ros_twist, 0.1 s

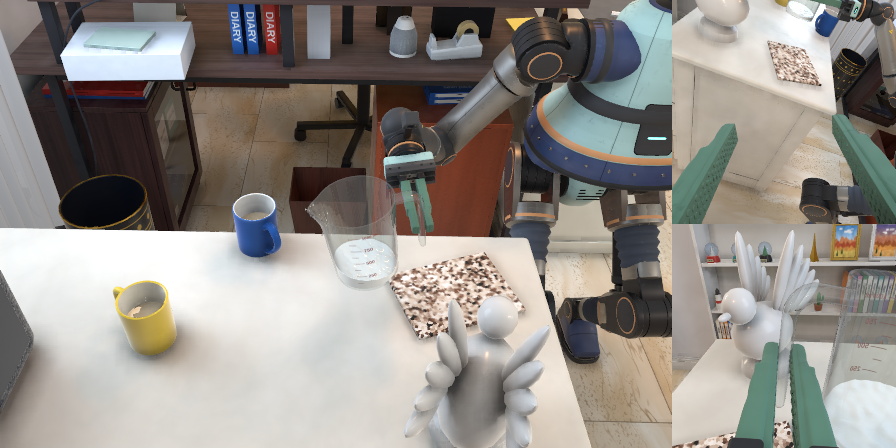R 438 -477 184, 98 11 -14, 9 -99 -11, 9. L 468 82 216, -4 -91 -41, -89 -15 43, 80. Camera 1149 -593 813, -75 -2 -66, -3 100 0

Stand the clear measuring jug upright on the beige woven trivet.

right_twist: {linear: {x: -0.094, y: 0.193, z: -0.066}, angular: {x: -0.26, y: -0.09, z: 0.44}}
right_gripper: {position: 0.000}
left_twist: {linear: {x: 0.000, y: 0.000, z: 0.000}, angular: {x: 0.00, y: 0.00, z: 0.00}}
left_gripper: {position: 0.080}
